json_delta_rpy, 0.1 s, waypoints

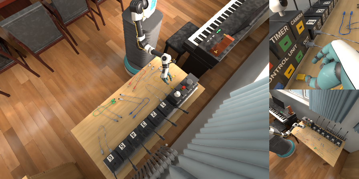R 584 -427 80, 73 -6 -68, -8 -100 1, 18, tips 15 24 124, 15 71 126, 6 43 74, -10 41 65, -22 39 60. Base. Camera 603 -1019 1199, -20 28 -94, 81 58 0

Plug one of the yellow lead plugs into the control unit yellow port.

{"arm": {"position": {"x": -3.5, "y": -1.4, "z": -9.5}, "rotation": {"roll": 0.3, "pitch": 2.0, "yaw": 3.1}, "thumb": {"thumb_x": 0.0, "thumb_y": -0.4, "thumb_z": 0.0}, "index": {"index_x": -0.4, "index_y": -0.2, "index_z": 0.2}, "middle": {"middle_x": 0.0, "middle_y": 0.1, "middle_z": 0.2}, "ring": {"ring_x": 0.0, "ring_y": 0.0, "ring_z": -0.3}, "little": {"little_x": 0.8, "little_y": -0.1, "little_z": -1.4}}, "base": {"forward": 0.1, "left": 0.7, "turn_left": 0.0}}
